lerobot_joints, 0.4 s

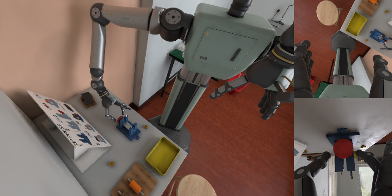R joints 55 90 -119 98 -1 35 -56, 309 -412 806, 30 68 -67, -91 41 0, 53, tips 0 -36 145, 23 91 138, 0 35 146, -23 84 142. L joints 138 19 -97 108 -84 45 -91, 409 39 1275, 0 0 -100, 0 -100 0, 126, tips 0 76 145, 23 -74 147, 0 -74 147, -23 -74 147. Torso joints 801. Base. Camera 746 -194 1560, -65 -9 -75, -28 95 13
{"right_j1.pos": 54.5, "right_j2.pos": 90.4, "right_j3.pos": -118.8, "right_j4.pos": 97.9, "right_j5.pos": -1.3, "right_j6.pos": 34.9, "right_j7.pos": -56.4, "right_grip.pos": 42, "right_thumb_x.pos": 0.0, "right_thumb_y.pos": -36.1, "right_thumb_z.pos": 144.5, "right_index_x.pos": 23.0, "right_index_y.pos": 91.4, "right_index_z.pos": 138.4, "right_middle_x.pos": 0.0, "right_middle_y.pos": 34.9, "right_middle_z.pos": 146.4, "right_ring_x.pos": -23.0, "right_ring_y.pos": 84.0, "right_ring_z.pos": 142.4, "left_j1.pos": 137.5, "left_j2.pos": 18.8, "left_j3.pos": -97.2, "left_j4.pos": 108.1, "left_j5.pos": -84.0, "left_j6.pos": 45.3, "left_j7.pos": -91.1, "left_grip.pos": 100, "left_thumb_x.pos": 0.0, "left_thumb_y.pos": 75.7, "left_thumb_z.pos": 144.9, "left_index_x.pos": 23.0, "left_index_y.pos": -74.1, "left_index_z.pos": 146.5, "left_middle_x.pos": 0.0, "left_middle_y.pos": -74.1, "left_middle_z.pos": 146.5, "left_ring_x.pos": -23.0, "left_ring_y.pos": -74.1, "left_ring_z.pos": 146.5, "t1.pos": 800.5, "forward.pos": 0.0, "left.pos": 0.0, "turn_left.pos": 0.0}

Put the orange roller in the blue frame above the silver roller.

{"right_j1.pos": 61.1, "right_j2.pos": 100.5, "right_j3.pos": -103.2, "right_j4.pos": 113.1, "right_j5.pos": -27.1, "right_j6.pos": 23.2, "right_j7.pos": -55.6, "right_grip.pos": 46, "right_thumb_x.pos": 0.0, "right_thumb_y.pos": -38.3, "right_thumb_z.pos": 144.5, "right_index_x.pos": 23.0, "right_index_y.pos": 97.8, "right_index_z.pos": 133.3, "right_middle_x.pos": 0.0, "right_middle_y.pos": 36.5, "right_middle_z.pos": 146.4, "right_ring_x.pos": -23.0, "right_ring_y.pos": 102.2, "right_ring_z.pos": 129.3, "left_j1.pos": 137.5, "left_j2.pos": 18.8, "left_j3.pos": -97.3, "left_j4.pos": 108.0, "left_j5.pos": -84.0, "left_j6.pos": 45.3, "left_j7.pos": -91.3, "left_grip.pos": 100, "left_thumb_x.pos": 0.0, "left_thumb_y.pos": 75.7, "left_thumb_z.pos": 144.9, "left_index_x.pos": 23.0, "left_index_y.pos": -74.1, "left_index_z.pos": 146.5, "left_middle_x.pos": 0.0, "left_middle_y.pos": -74.1, "left_middle_z.pos": 146.5, "left_ring_x.pos": -23.0, "left_ring_y.pos": -74.1, "left_ring_z.pos": 146.5, "t1.pos": 800.5, "forward.pos": 0.0, "left.pos": 0.1, "turn_left.pos": 0.0}
